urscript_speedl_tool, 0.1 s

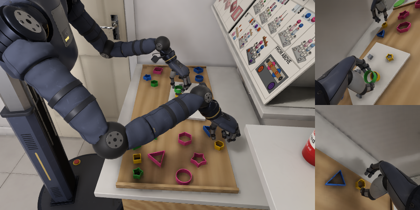R 242 596 563, 0 100 0, 100 0 -6, 39, tips 15 19 125, 24 74 125, 7 74 125, -10 40 66, -22 40 59. L 105 584 882, 0 100 0, -88 0 48, 35, tips 15 -20 124, 24 -70 125, 6 -69 125, -10 -41 57, -22 -41 51. Base. Camera 660, 0 62 79, 100 0 0

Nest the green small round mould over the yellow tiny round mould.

speedl(in_tool([0.000, 0.000, 0.000, 0.00, 0.00, 0.00]), a=5) # right
rq_move(150) # right
set_thumb([0.000, 0.000, 0.000]) # right
set_index([0.000, 0.000, 0.000]) # right
set_middle([0.000, 0.000, 0.000]) # right
set_ring([0.000, 0.000, 0.000]) # right
set_little([0.000, 0.000, 0.000]) # right
speedl(in_tool([0.019, -0.002, 0.014, 0.00, 0.00, 0.00]), a=5) # left
rq_move(203) # left
set_thumb([0.000, 0.000, 0.000]) # left
set_index([0.000, 0.000, 0.000]) # left
set_middle([0.000, 0.000, 0.000]) # left
set_ring([0.004, -0.017, -0.008]) # left
set_little([0.000, 0.000, 0.000]) # left
set_base([0.000, 0.000, 0.00])
